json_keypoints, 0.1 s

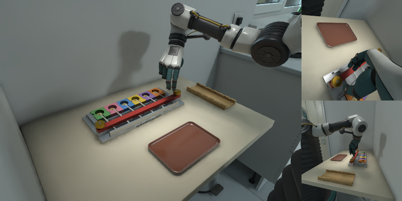R 473 -373 94, 1 0 -100, 0 100 0, 42, tips 15 19 124, 24 75 126, 7 75 125, -10 40 66, -21 39 59. Base. Camera 344 275 425, 27 -80 -53, -94 -33 2
{"arm": {"points": [472.4, -373.0, 213.8, 473.1, -403.5, 93.7, 473.1, -341.9, 93.9], "thumb": [14.8, 18.7, 124.1], "index": [24.3, 75.3, 125.6], "middle": [6.5, 75.3, 125.1], "ring": [-9.9, 40.2, 66.0], "little": [-21.5, 38.8, 59.4]}, "base": [0.0, 0.0, 0.000]}

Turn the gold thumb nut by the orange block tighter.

{"arm": {"points": [471.5, -372.5, 214.4, 472.3, -403.5, 94.3, 472.3, -341.2, 94.4], "thumb": [14.9, 18.7, 124.1], "index": [24.2, 75.6, 125.4], "middle": [7.1, 75.0, 124.9], "ring": [-10.0, 40.4, 65.5], "little": [-20.8, 38.9, 58.9]}, "base": [-3.4, -1.5, -0.028]}
